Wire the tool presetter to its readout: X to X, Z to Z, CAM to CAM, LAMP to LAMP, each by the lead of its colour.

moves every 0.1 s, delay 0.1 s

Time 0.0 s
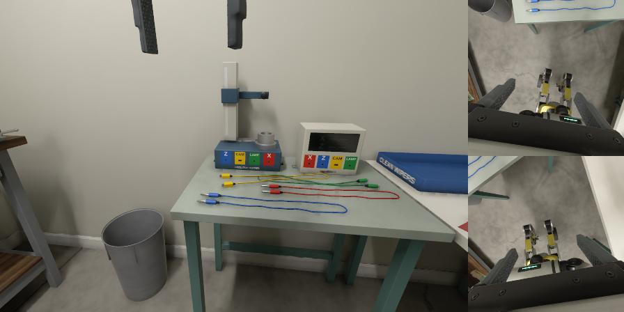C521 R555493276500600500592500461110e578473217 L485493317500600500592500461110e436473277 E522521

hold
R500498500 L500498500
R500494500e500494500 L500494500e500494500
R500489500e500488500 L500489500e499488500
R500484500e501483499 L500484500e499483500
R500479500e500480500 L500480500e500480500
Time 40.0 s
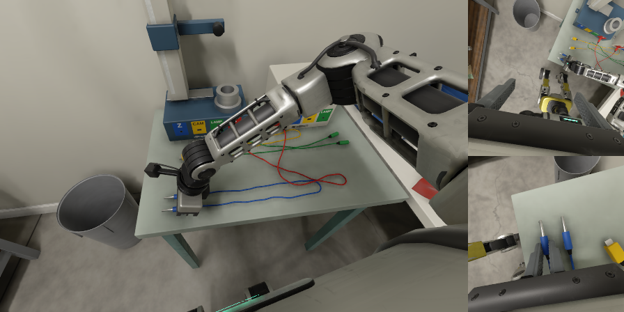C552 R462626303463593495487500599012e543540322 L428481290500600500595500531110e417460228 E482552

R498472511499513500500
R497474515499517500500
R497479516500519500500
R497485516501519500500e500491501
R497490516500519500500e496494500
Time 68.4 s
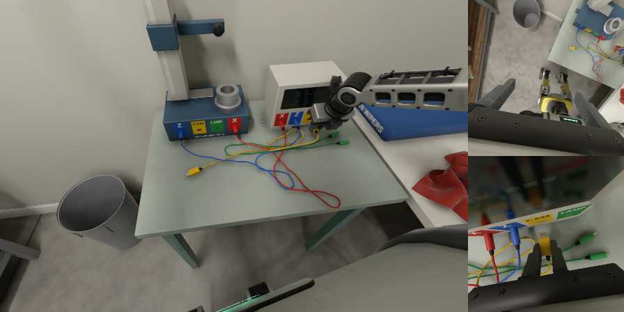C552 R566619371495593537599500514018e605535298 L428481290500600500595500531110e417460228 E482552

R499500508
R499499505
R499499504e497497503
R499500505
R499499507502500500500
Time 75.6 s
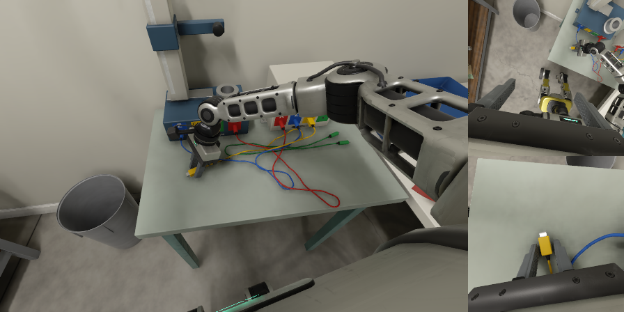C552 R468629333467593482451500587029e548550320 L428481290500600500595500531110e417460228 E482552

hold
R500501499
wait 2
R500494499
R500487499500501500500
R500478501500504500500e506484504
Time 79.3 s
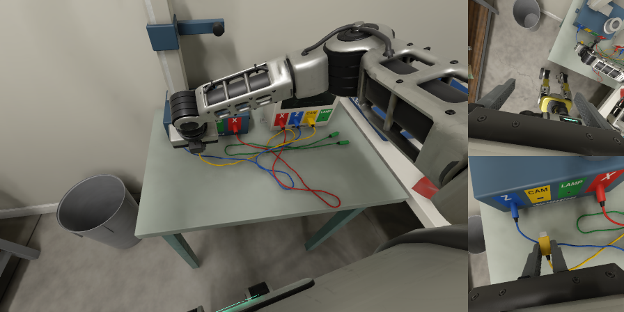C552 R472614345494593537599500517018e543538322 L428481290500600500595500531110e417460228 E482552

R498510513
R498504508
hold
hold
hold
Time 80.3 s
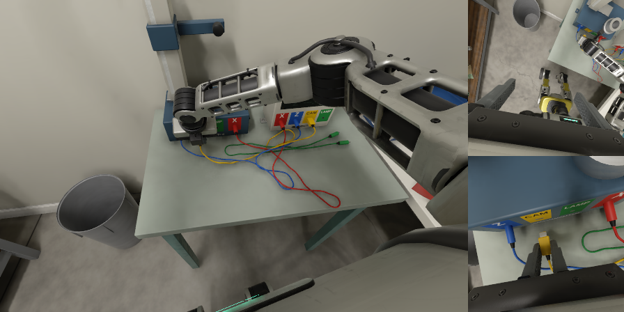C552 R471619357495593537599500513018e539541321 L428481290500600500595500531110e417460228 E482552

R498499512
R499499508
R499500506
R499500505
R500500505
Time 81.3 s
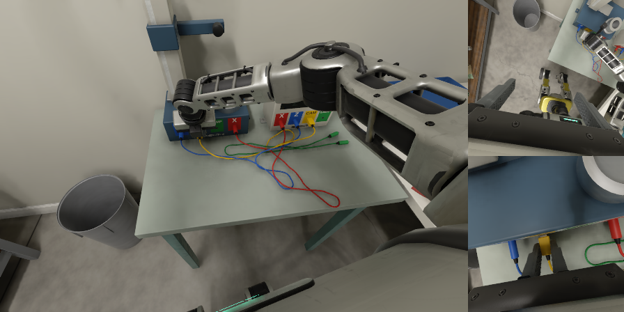C552 R469619364495593536599500514018e536543321 L428481290500600500595500531110e417460228 E482552

R498497518505500501500
hold
R499497513
R499498508503500501500
R500499502501500501500e503495501
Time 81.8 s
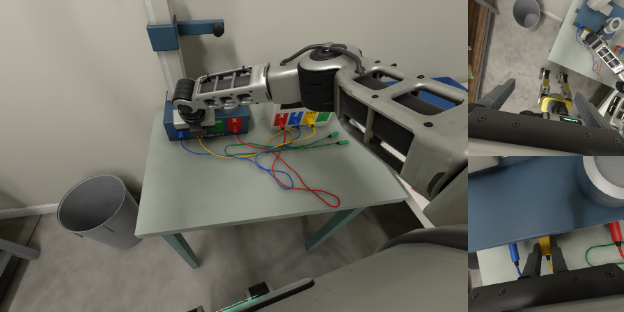C552 R469619365495593537599499514018e535543321 L428481290500600500595500531110e417460228 E482552

R500499500
R501499499500500500500
hold
R500499498
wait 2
R501499498500500500517
hold
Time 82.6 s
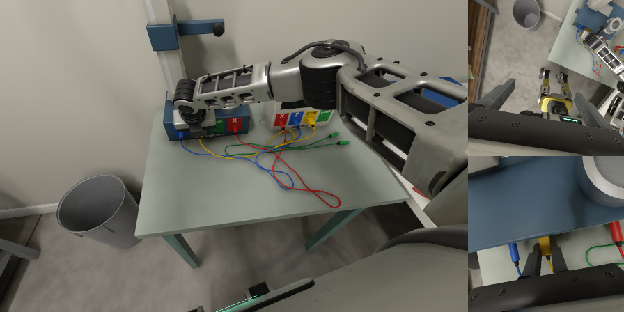C553 R470619364495593537599500514018e536542321 L428481290500600500595500531110e417460228 E482552

hold
R500500500
R500496499
R502488495
R512483494500504500495
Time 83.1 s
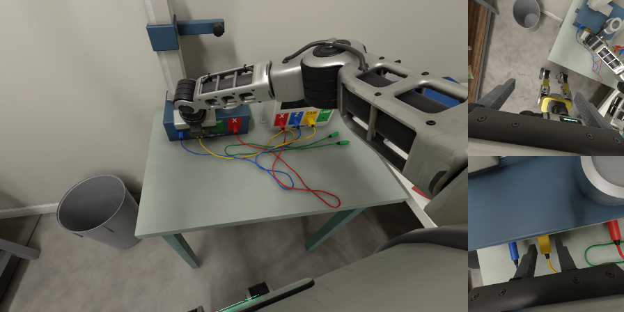C553 R470618364495593537599500514035e536542321 L428481290500600500595500531110e417460228 E482552

R527483496500509500500
R541486499500512500500
R551492502500515500500e538490503
R555497504500517500500e539492500
R555499504499518500500e539495497
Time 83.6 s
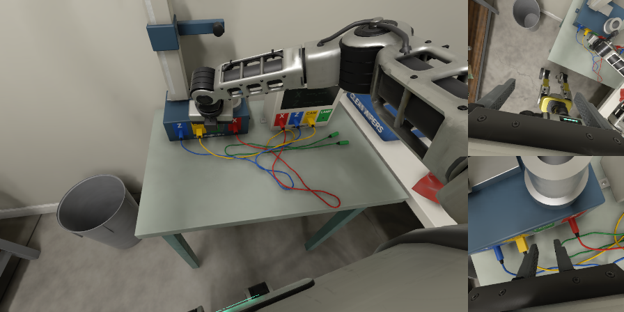C552 R486610362501593538600500497030e551536323 L428481290500600500595500531110e417460228 E482552

R555499504499518500500e538495495
R556499503500517499500e537496493
R556500503500517499500e536497491
R556500503500518500500e535498489
R555501502500518500500e532499488
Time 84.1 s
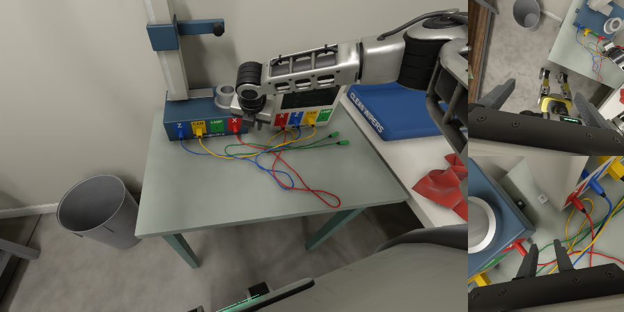C552 R517610364513593535593500464030e572533320 L428481290500600500595500531110e417460228 E482552

R555500502500517500500e532497486
R555501502500517499500e530498485
R555501503500518499500e527498485
R555502504500518500500
R555503505500517500500
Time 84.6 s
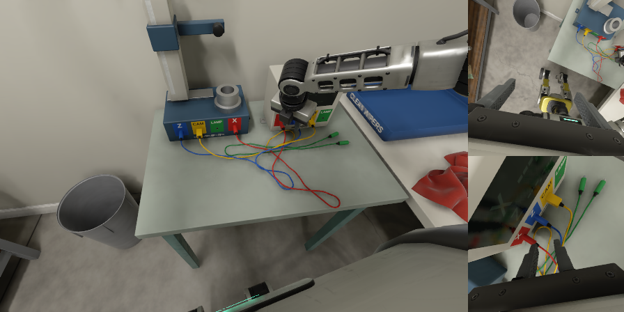C552 R547610365524593529576500435030e589532312 L428481290500600500595500531110e417460228 E482552

R555504505500517500500
R554505506500517500500
R547504506500515499500
R535503504500511499500e505498496
R521502502500507500500
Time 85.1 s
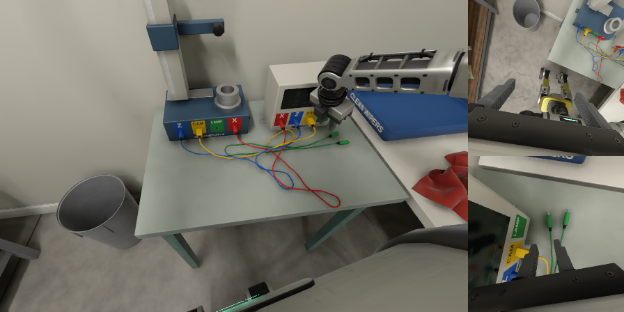C552 R576612368532593520552500415030e599534305 L428481290500600500595500531110e417460228 E482552

R508500501500503500500
R502500500
hold
hold
R502507501500501500504
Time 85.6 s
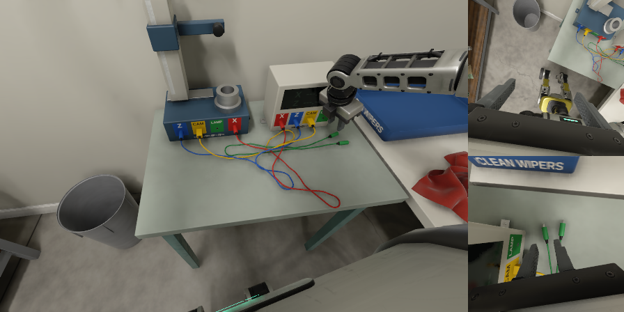C552 R582613369533593518547500412030e600533304 L428481290500600500595500531110e417460228 E482552

R504514503
R507522504500501500500
R509527505500501500500
R509525504500501500500
R506519503
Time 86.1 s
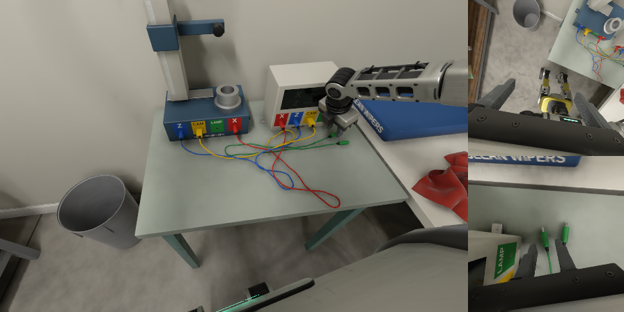C552 R585624371534593517545500411034e597537306 L428481290500600500595500531110e417460228 E482552

R504513502
R503508502
R502505501
R502503501
hold
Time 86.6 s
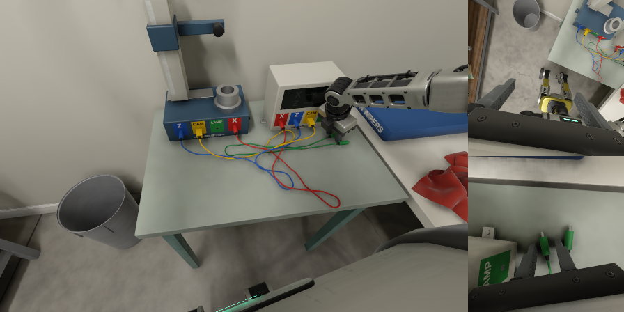C552 R587629372534593517545500411034e595540307 L428481290500600500595500531110e417460228 E482552

hold
R500501500500500500466
hold
hold
hold
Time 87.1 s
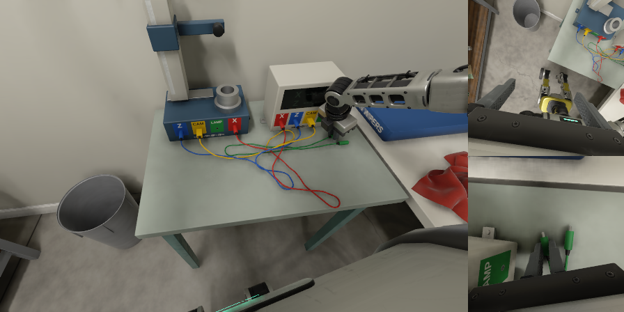C552 R587629372533593517545500411012e595540307 L428481290500600500595500531110e417460228 E482552

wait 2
R500495499
R500488496
R497480491500499500500
R492477485500497500500
R485477475500494500500
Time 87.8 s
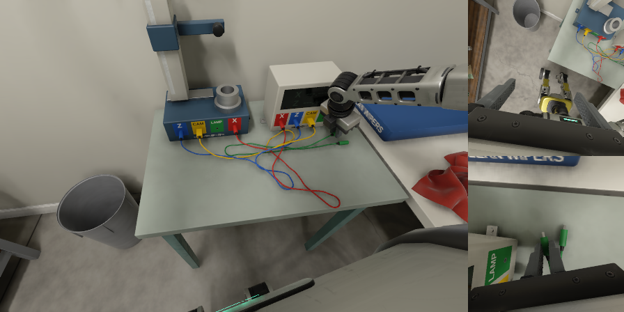C552 R586623369533593517546500411012e598538305 L428481290500600500595500531110e417460228 E482552

R479478466500491500500e520486482
R475480462500489500500
R471483462499488500500
R466486467499486500500
R461489473499484500500
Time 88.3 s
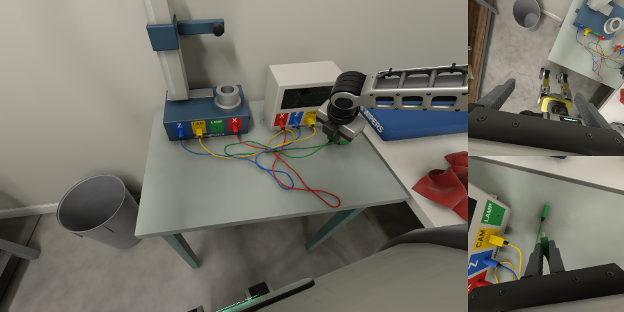C552 R573612350529593524562500422012e607532296 L428481290500600500595500531110e417460228 E482552

R457494481500483500500
R455497487500483500500e485500517
R454499492499482500500e480500521
R454500495499482500500e478499522
R454501496500482500500
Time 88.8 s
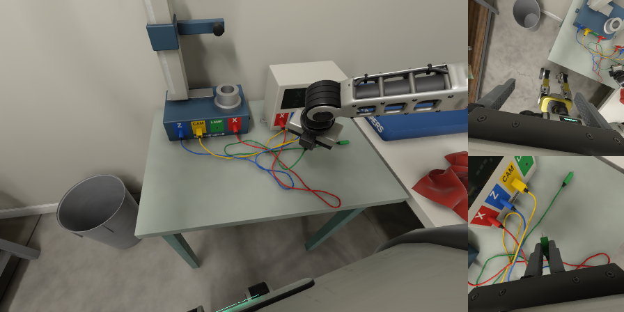C552 R549609342521593531584500446012e602532302 L428481290500600500595500531110e417460228 E482552

R454500497500482501500
R452500497500482501500
R451501499500483500500
R449502502500483500500e462501521
R448503504500483500500e461500519
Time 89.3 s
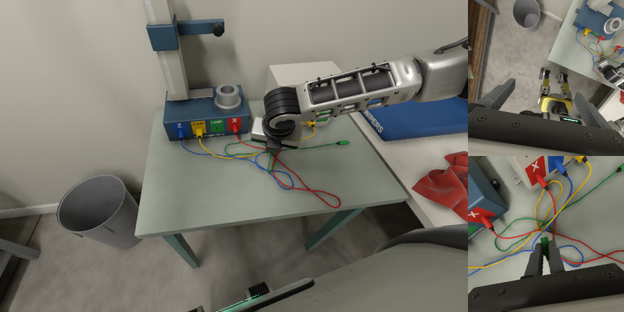C552 R523609341509593536597500477012e587534313 L428481290500600500595500531110e417460228 E482552

R448503506500484500500e461502516
R449504507500485501500e460503513
R449505509500485501500e461504510
R452508511500486500500
R465515513500490500500
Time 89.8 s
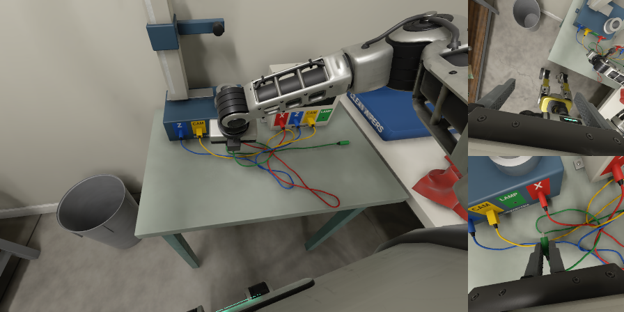C552 R494612345498593537600500506012e565535322 L428481290500600500595500531110e417460228 E482552

R479519515500494501500
R491516516
R496509514
R499503508
hold
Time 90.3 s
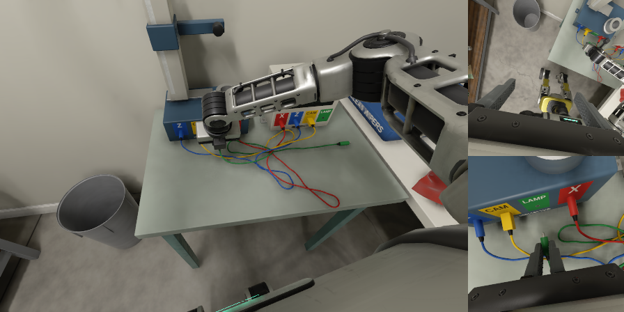C552 R486619353495593537599500514012e555540322 L428481290500600500595500531110e417460228 E482552

hold
hold
hold
R500500507
R499500514
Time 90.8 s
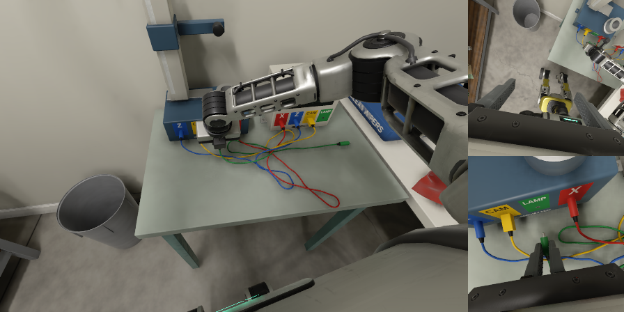C552 R486619353495593537599500514012e555540322 L428481290500600500595500531110e417460228 E482552

R498500518
R498500519
R498500516
R498500511
R499500508e494497501
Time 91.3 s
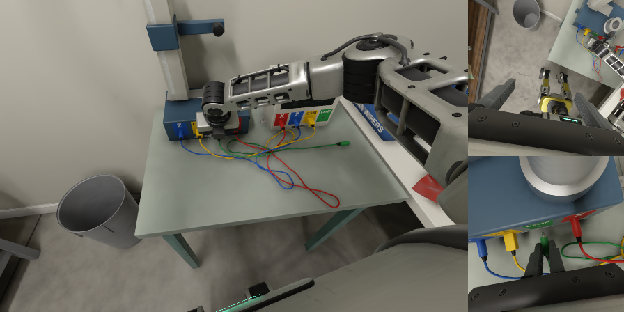C552 R485619362495593537599500514012e552541322 L428481290500600500595500531110e417460228 E482552

R499500506e495496501
R499500505e498500500
R500500505
R500499506501500500500
R499499508502500500500
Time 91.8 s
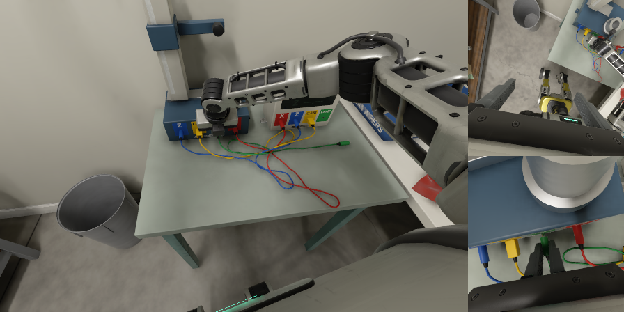C552 R485619365495593536599500514012e550541322 L428481290500600500595500531110e417460228 E482552

R499499511
R499499513503501501500
R499498514
R499498513504500501500
R499498514
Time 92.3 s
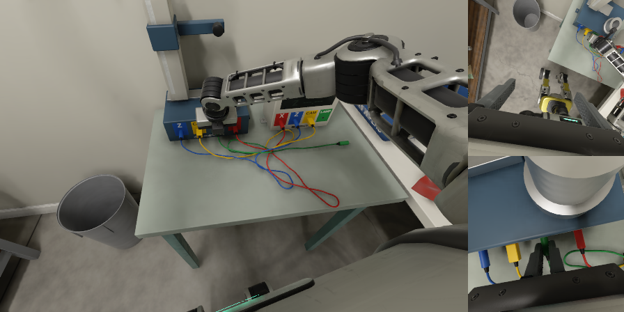C552 R484619367495593537599500514012e549541323 L428481290500600500595500531110e417460228 E482552

R499498513
R500498507502500500500
R501499502501500500500
R501500500500500500500
R501500498
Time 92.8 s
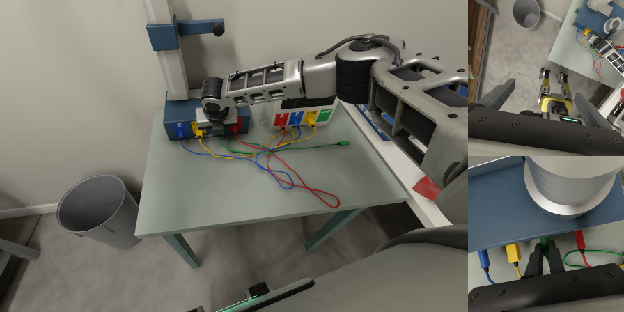C553 R484619366495593537599500514012e550541322 L428481290500600500595500531110e417460228 E482552

hold
hold
hold
R501500498500500500518
hold
hold
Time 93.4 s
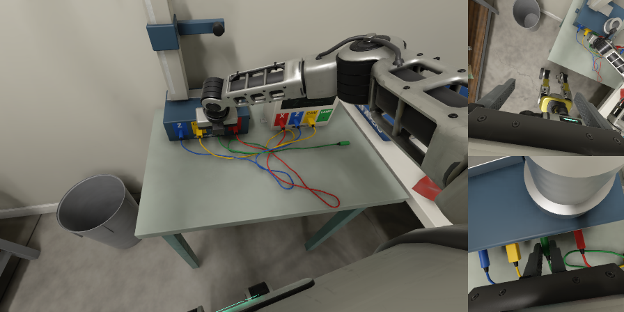C553 R485619366495593537599500514029e550541322 L428481290500600500595500531110e417460228 E482552

hold
R500495498
R501488495500501500500
R509483494500504500500
R522482494499509500500e519485501
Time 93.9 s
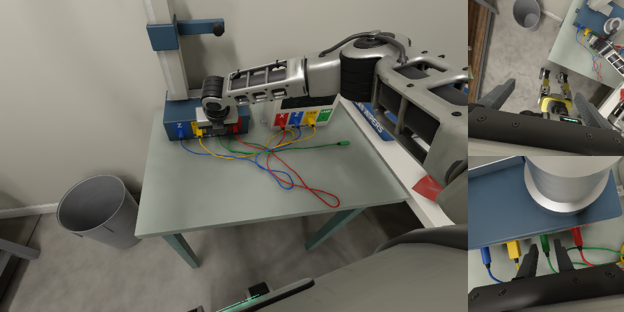C552 R485617365495593538599500513030e551540322 L428481290500600500595500531110e417460228 E482552

R532486495499514500500
R539493497500517500500
R541497499500518500500
R541498500500518500500
R541499500500518500500e523496495
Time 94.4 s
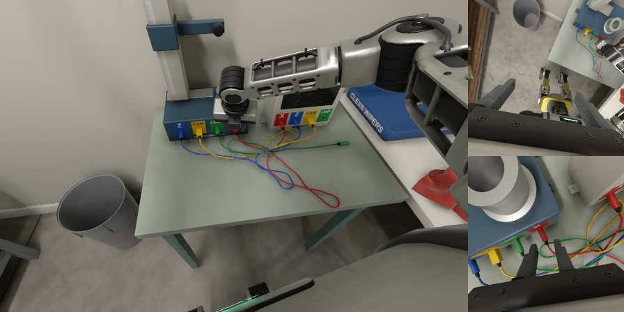C552 R502611363504593537599500488030e564535322 L428481290500600500595500531110e417460228 E482552

R542500500500518499500
R542499500500518499500
R541500499500518500500
R541500499500518500500
R541500500500518500500e521496491
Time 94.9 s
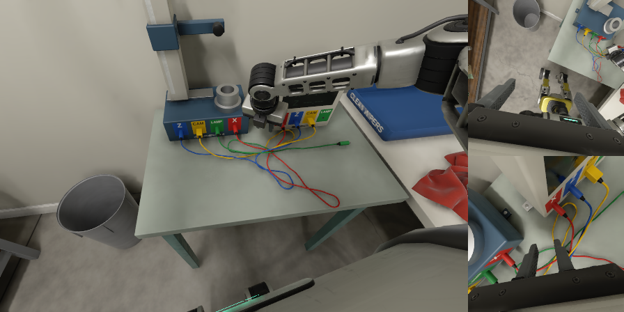C552 R525610363517593534589500455030e578534318 L428481290500600500595500531110e417460228 E482552

R541500499500519500500
R541500499500519500500
R541501499499518500500
R541501499499518500500
R541501499500518499500
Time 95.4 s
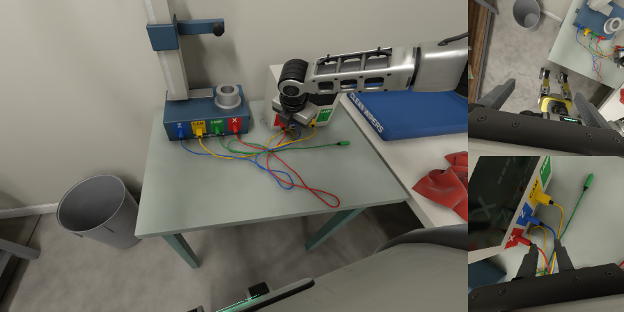C552 R547610362527593526568500427030e589533312 L428481290500600500595500531110e417460228 E482552

R540502499500518499500
R540502499500518500500e514497490
R540503498500518500500
R540503498500518500500
R541504498500518500500
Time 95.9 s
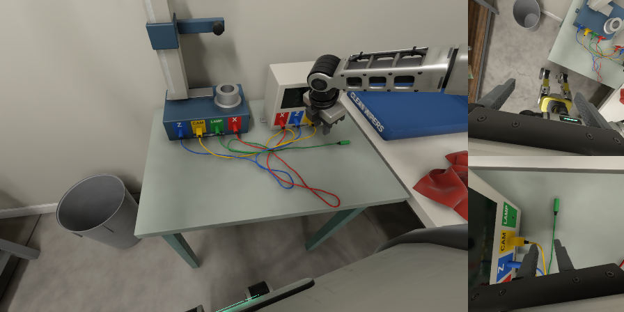C552 R569611361534593515540500408030e598532306 L428480290500600500595500531110e417460228 E482552

R536504499500516500500
R526503500500512500500
R515502500500507499500
hold
R501500499
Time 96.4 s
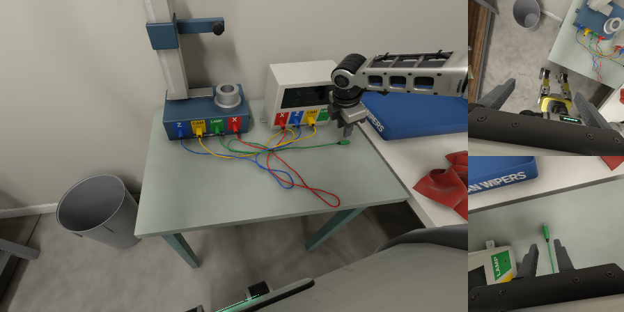C552 R586612361537593505515500401030e602533302 L428480290500600500595500531110e417460228 E482552

R500500500500500500500
hold
hold
R502506500
R505514501
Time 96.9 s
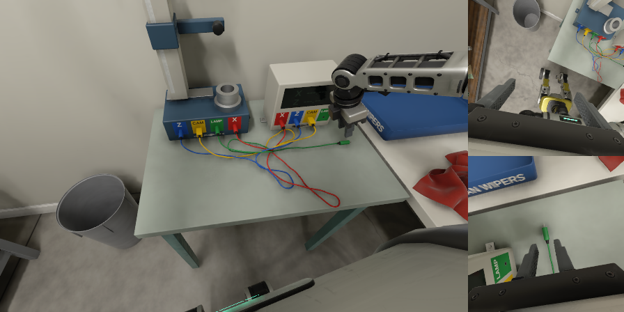C552 R586612361537593505515500401030e602533302 L428480290500600500595500531110e417460228 E482552

R508522502500501500500
R510526502
R509524502e494506504
R507518501
R505513501
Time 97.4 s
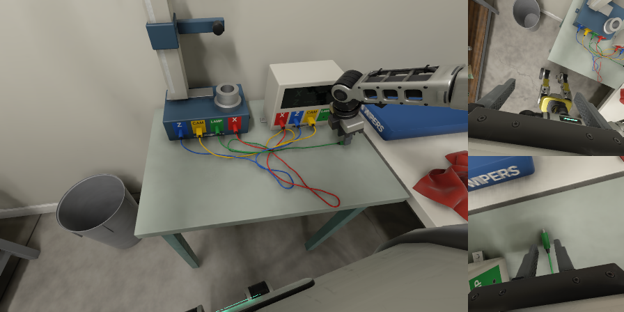C553 R590624361537593505514499401030e600538304 L428481290500600500595500531110e417460228 E482552

R504509500
R502505500
R501503501
hold
hold
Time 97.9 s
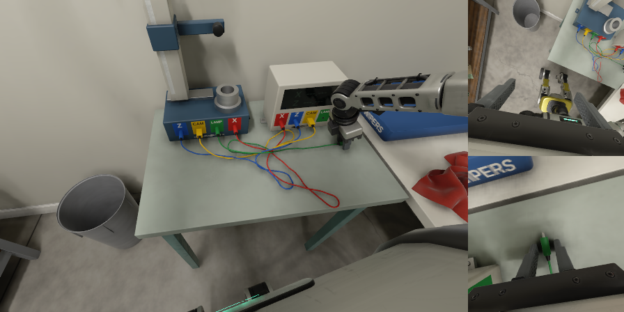C552 R592629362537593505514500401030e599540304 L428481290500600500595500531110e417460228 E482552

R500501500500500500470
hold
hold
hold
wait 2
R500494500
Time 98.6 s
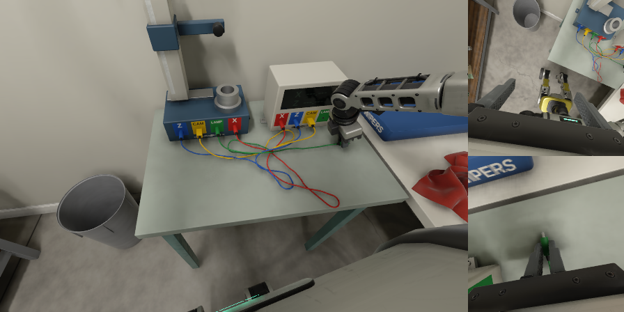C552 R592629362537593505514500401013e599540304 L428481290500600500595500531110e417460228 E482552

R500486500500499500500
R500477500500496500500
R499472499500492500500
R497471500500488500500
R496474500500484500500
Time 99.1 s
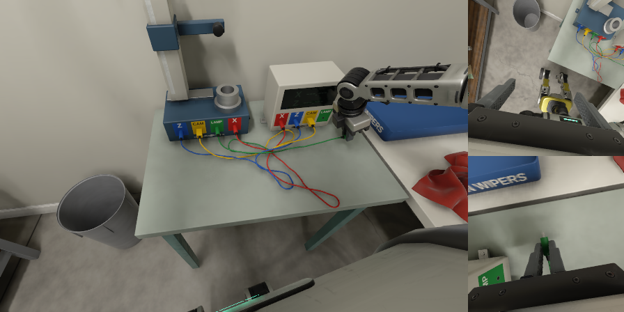C552 R592618362537593509522500403013e602536301 L428481290500600500595500531110e417460228 E482552

R496479500500481500500
R496485500500481500500
R496491499500481500500
R496495499500481500500
R496498499500481500500
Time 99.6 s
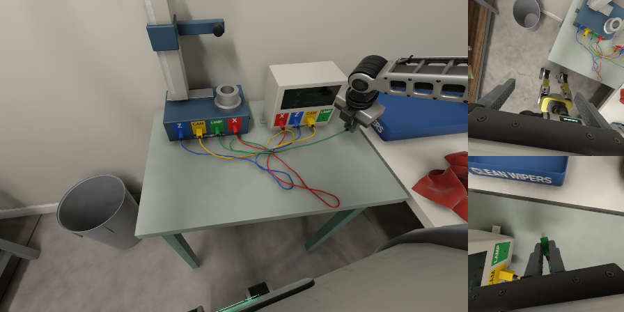C552 R589610361531593521555500416013e609532295 L428481290500600500595500531110e417460228 E482552

R496499500500481500500
R496500500500481500500
R496500499500481500500
R495500499500481500500
R495500499500481500500
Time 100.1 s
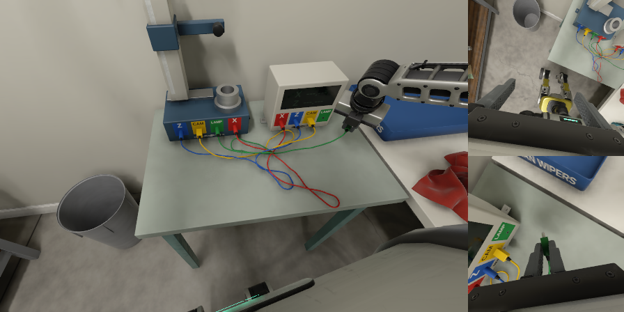C552 R587609361522593531581500441013e612532289 L428481290500600500595500531110e417460228 E482552

R495501499500481500500
R496501498499481500500
R495501498499481500500
R495502498500482500500
R494503498500481500500
